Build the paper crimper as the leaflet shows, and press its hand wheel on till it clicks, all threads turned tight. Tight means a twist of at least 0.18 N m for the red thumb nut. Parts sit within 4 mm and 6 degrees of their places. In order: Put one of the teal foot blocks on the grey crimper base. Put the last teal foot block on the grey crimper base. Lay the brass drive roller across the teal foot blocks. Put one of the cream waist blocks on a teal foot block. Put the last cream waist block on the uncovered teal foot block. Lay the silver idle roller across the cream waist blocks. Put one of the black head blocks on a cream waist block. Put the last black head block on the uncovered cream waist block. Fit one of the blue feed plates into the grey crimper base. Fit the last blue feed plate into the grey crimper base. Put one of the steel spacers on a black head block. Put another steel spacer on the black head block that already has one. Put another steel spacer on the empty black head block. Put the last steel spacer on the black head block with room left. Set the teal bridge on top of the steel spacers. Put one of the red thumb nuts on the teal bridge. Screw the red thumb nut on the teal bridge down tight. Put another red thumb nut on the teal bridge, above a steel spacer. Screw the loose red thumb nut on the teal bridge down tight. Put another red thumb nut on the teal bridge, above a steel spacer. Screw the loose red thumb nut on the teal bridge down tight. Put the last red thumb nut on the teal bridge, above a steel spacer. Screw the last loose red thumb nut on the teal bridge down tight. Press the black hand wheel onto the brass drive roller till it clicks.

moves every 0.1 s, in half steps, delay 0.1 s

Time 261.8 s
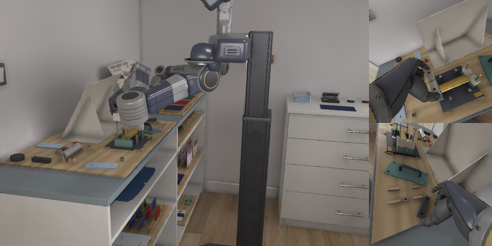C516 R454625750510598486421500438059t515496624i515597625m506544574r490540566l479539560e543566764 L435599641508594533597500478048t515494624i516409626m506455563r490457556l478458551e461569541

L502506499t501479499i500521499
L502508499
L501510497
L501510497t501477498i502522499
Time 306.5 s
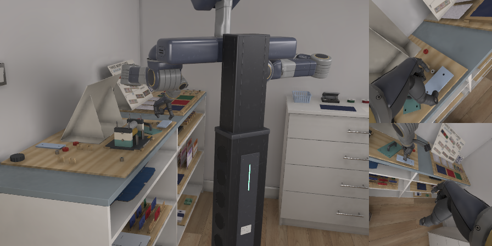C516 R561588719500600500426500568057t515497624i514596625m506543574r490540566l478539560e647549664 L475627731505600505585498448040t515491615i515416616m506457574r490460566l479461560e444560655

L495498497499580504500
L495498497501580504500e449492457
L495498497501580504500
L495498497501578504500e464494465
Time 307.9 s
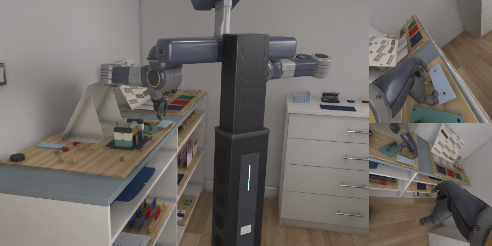C516 R560588719500600500426500568057t515497624i514596625m506543574r490540566l478539560e647549664 L472627731500600501478501403040t515491615i515416616m506457574r490460566l479461560e425558640

Lt501524504i502475499m498480531r499495523l501502509
Lt500538496i504464494m498442540r495464546l498486537
Lt500535489i506467490m499420523r494423539l493446543
Lt499522488i504479491m500438504r495421517l488416515
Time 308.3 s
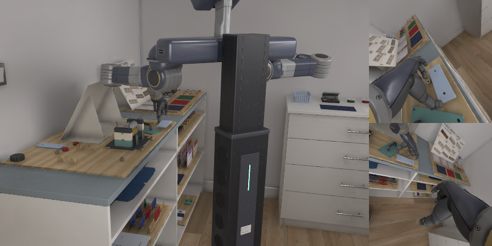C516 R560588719500600500426500568057t515497624i514596625m506543574r490540566l478539560e647549664 L472627731500600501478501403085t516514619i517391616m504437606r489454592l479463574e425558640

Lm500469494r501450496l491429488
Lt500503497m500488495r503478490l498468482
Lt500501498r503490493l502492492
Lt500494505i500507506m500503504r502501503l503504504
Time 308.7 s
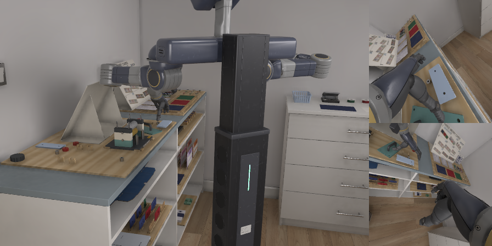C516 R560588719500600500426500568057t515497624i514596625m506543574r490540566l478539560e647549664 L472627731500600501478501403096t515536607i521370607m504372610r487374607l469380590e425558640

L499500498t500489508i500511509m500507506r501505505
L499502498500502500500t500494506i500501500m500501500r500505504l501501501
L501506497t500495503i500502501m500502500r500505503l501501501
L501506497t500501500i500503503m500505504r500503503
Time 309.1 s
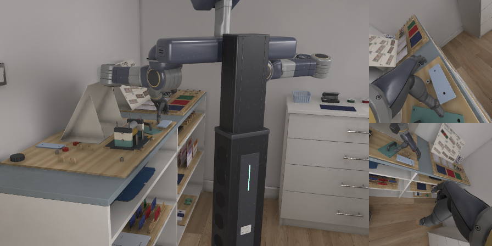C516 R560588719500600500426500568057t515497624i514596625m506543574r490540566l478539560e647549664 L472627731500600501477501403096t515528614i521376612m504375612r488377611l471382592e425558640

L499506498t500499500i500503503m500504504r500503503
L499508498t500499501i500504504m500504504l500501501
L501514497t500498501i500502501
L501518497t500497501i500504502m500502500
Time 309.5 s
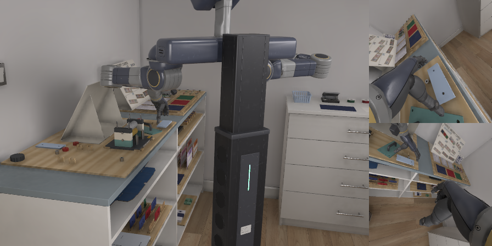C516 R560588719500600500426500568057t515497624i514596625m506543574r490540566l478539560e647549664 L473629731500600501477501403096t515527615i521380615m504380617r488380614l472383593e426559640

L501526497t500501499i500501500m500501500
L499528496t500499501i500502501m500501501
L499520496t500500501i500499500m500500501
L497508499502500499500t500500501
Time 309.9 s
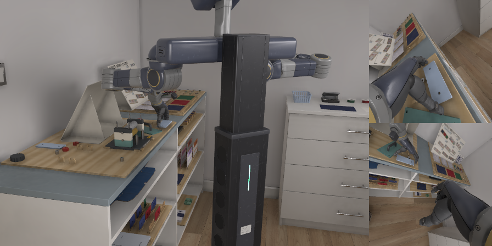C516 R560588719500600500426500568057t515497624i514596625m506543574r490540566l478539560e647549664 L473635731500600501477501403096t515525615i521383617m504381617r488380614l472384593e427563640

hold
hold
L501498496t500499500i500503502m500502502r500503502l500503503
Lt500490506i500512508m500511507r500511507l500511508
Lt500487507i500513508m500512508r500512507l500511508
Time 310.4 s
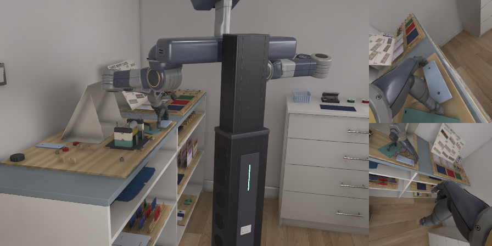C516 R560588719500600500426500568057t515497624i514596625m506543574r490540566l478539560e647549664 L473636731500600502477502403096t515525616i521382617m504381618r488381614l472384594e427564640

Lt500490505i500509504m500512505r500511505l500509506
Lt500490504i500508503m500501499r500507502l500505503
Lt500480507i500510504m500502499
Lt500471508i500513505m500503500
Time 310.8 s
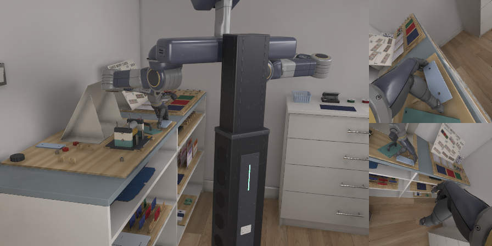C516 R561588719500600500426500568057t515497624i514596625m506543574r490540566l478539560e647549664 L473635731500600502477502403096t515523619i521388621m504390624r488394621l472396602e427564640

Lt501468508i500517506m500506501
Lm500508501
Lt501472507i499519506
hold
hold
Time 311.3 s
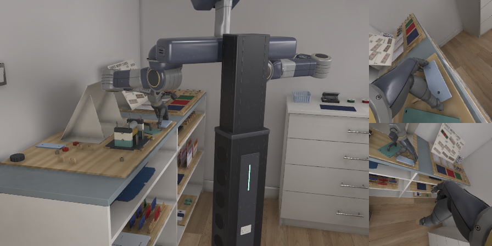C516 R560588719500600500426500568057t515497624i514596625m506543574r490540566l478539560e647549664 L473635731500600501477502403096t515519620i521386621m504388623r488396622l472398603e427564640

L499496496500498500500
L498484494500494500500e499484503
L499458490501478497500e493468498
L498430482503462495500e487458491
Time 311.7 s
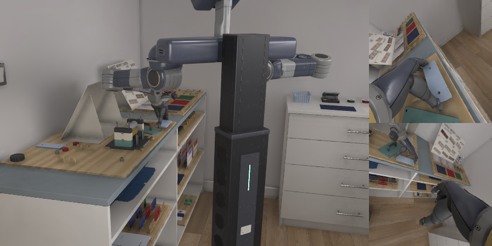C516 R560588719500600500426500568057t515497624i514596625m506543574r490540566l478539560e647549664 L473634731500600501479501402096t515519620i521387621m504388623r488396622l472398603e426562640

L497410471503442495500t500482503i500509503m500505502r500499500l500499500e489454493
L496398466504428492500t500515497i501493499m500500502e494448500
L496394466506424492500i501491498e507444508
L497434478503450497500
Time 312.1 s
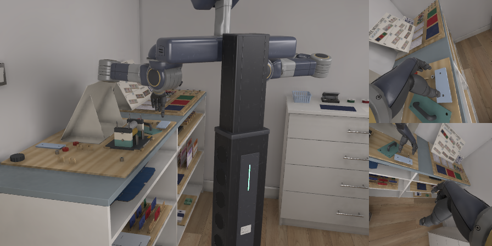C516 R560588719500600500426500568057t515497624i514596625m506543574r490540566l478539560e647548664 L472616726504600504519504402079t515494627i521403627m504396625r488395622l472397603e424552638

L501476491500482500500
hold
hold
L499498496500500500500
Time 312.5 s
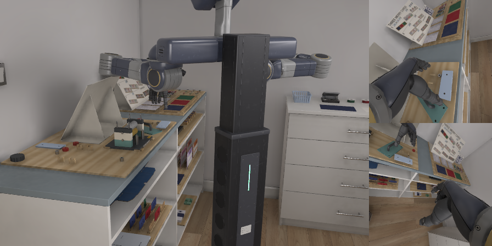C516 R561588719500600500426500568057t515497624i514596625m506543574r490540566l478539560e647548664 L472607723504600507541505409096t515510624i521396625m504395626r488395622l472397603e425547639

Rt500498500i501504499m500501502
Rt500488497i502514495m499507517r500499506l501500502
Rt500478492i504523490m497534538r498514534l500502521
Rt500472485i505528484m497564536r496553548l496529543
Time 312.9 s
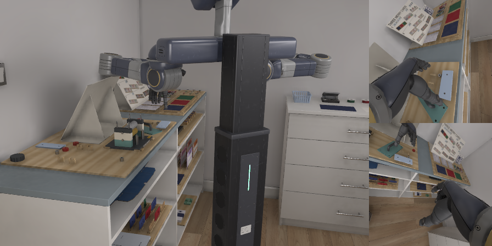C516 R560588719500600500426500568064t515494624i515601624m506545579r490540568l479539560e647548664 L472607723504600507541505409096t515510624i521396625m504395626r488395622l472397603e425547639

Rt499478486m499575516r497582532l491570533
Rt499487489i503511491r499577503l489580504
Rt500494494m501524494r501544488l495554484
Rt501498497m500510496l500521485
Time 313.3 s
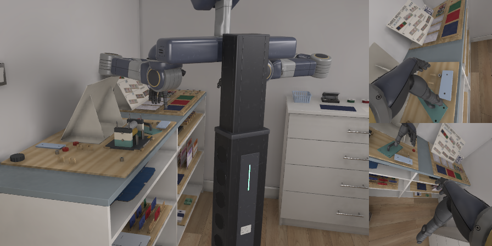C516 R560588719500600500426500568096t514466609i520628608m504620613r486615613l470601602e647548664 L472607723504600507541505409096t515510624i521396625m504395626r488395622l472397603e425547639

Rm500505497l501507492
Rl500505495 Lm500503500
Lt500501500i498500500m500524497r500513501l501503502
Li496499499m500545483r500539493l502524506
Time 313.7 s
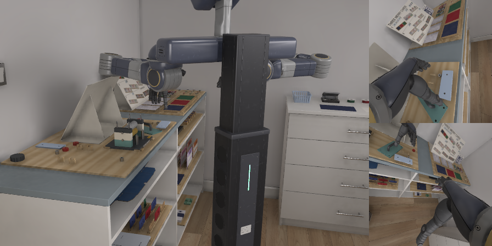C516 R560588719500600500426500568096t515464606i521630607m504630608r487631604l470623586e647548664 L472607723504600507541505409096t515510624i521396625m504396626r488395622l472397603e425547639

Lt500502499i495499499m502553460r501560467l506556493
Li496498499m502536455r502549450l507560465
Lm502515468r502524457l505536454
Li499497499r501504479
